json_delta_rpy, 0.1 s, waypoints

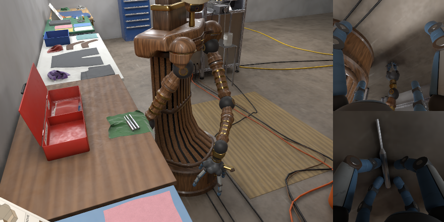R -99 -490 20, -1 0 -100, 53 85 -1, 48, tips 0 -36 181, 31 0 179, 0 31 179, -31 0 179. L 333 -390 410, -17 -3 -98, 79 -61 -12, 195, tips 0 109 179, 110 0 179, 0 -110 179, -110 0 179. Base. Camera 655 -1505 1599, -42 75 -51, 88 47 -3

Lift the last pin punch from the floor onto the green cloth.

{"right": {"position": {"x": 0.5, "y": -2.0, "z": 2.4}, "rotation": {"roll": 0.5, "pitch": -0.3, "yaw": 2.0}, "grip": 0.21, "thumb": {"thumb_x": 0.0, "thumb_y": 7.2, "thumb_z": -2.5}, "index": {"index_x": 0.2, "index_y": -0.1, "index_z": 0.0}, "middle": {"middle_x": -0.1, "middle_y": 0.2, "middle_z": 0.1}, "ring": {"ring_x": 0.5, "ring_y": 0.0, "ring_z": -0.2}}, "left": {"position": {"x": -0.1, "y": -0.2, "z": -0.4}, "rotation": {"roll": 0.0, "pitch": 0.2, "yaw": 0.0}, "thumb": {"thumb_x": 0.0, "thumb_y": -0.1, "thumb_z": 0.0}, "index": {"index_x": -0.1, "index_y": 0.0, "index_z": 0.1}, "middle": {"middle_x": 0.0, "middle_y": 0.1, "middle_z": 0.1}, "ring": {"ring_x": 0.1, "ring_y": 0.0, "ring_z": 0.1}}, "base": {"forward": 0.0, "left": 0.3, "turn_left": 0.0}}
